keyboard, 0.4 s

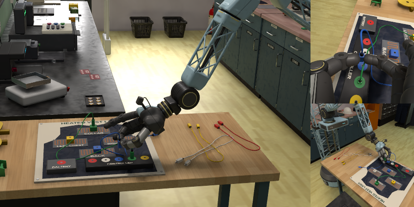R -95 739 1525, -79 55 -26, -33 -3 94, 6, tips 0 -17 158, 30 94 176, 0 12 160, -30 94 177. Base. Camera 1701, 1 36 93, 100 -4 0

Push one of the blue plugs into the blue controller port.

> x6
